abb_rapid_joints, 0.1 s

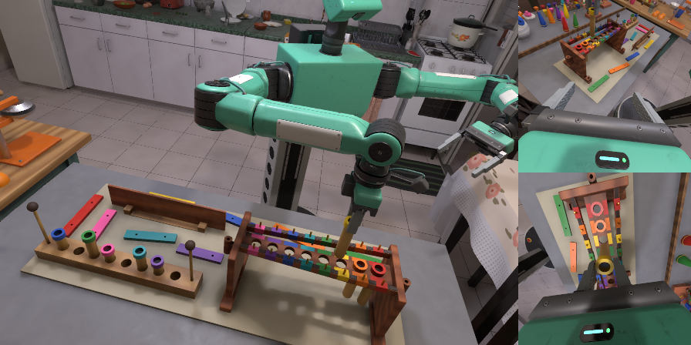R joints 105 36 -94 83 -79 96 -13, 663 -210 317, 0 0 -100, 87 -49 0, 33. L joints 99 65 -88 110 135 -58 -49, 544 188 357, 6 -81 -59, -100 -7 0, 110. Torso joints 618. Base. Camera 1070 -603 811, -75 29 -60, 29 95 10
T_ROB_R: MoveAbsJ [104.8,35.8,-93.6,82.9,-78.8,96.5,-13.2], vmax, fine, tool0;
T_ROB_R: g_MoveTo 32.8;
T_ROB_L: MoveAbsJ [98.8,64.6,-88.0,109.7,135.0,-57.9,-49.0], vmax, fine, tool0;
T_ROB_L: g_MoveTo 110.0;
Set_torso [618.0];
Set_base [0.0,0.0,0.0];

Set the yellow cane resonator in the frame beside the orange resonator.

T_ROB_R: MoveAbsJ [103.2,34.5,-93.9,82.8,-79.8,94.6,-12.2], vmax, fine, tool0;
T_ROB_R: g_MoveTo 26.8;
T_ROB_L: MoveAbsJ [98.9,64.6,-88.0,109.8,135.0,-57.8,-48.9], vmax, fine, tool0;
Set_base [0.0,0.1,0.0];
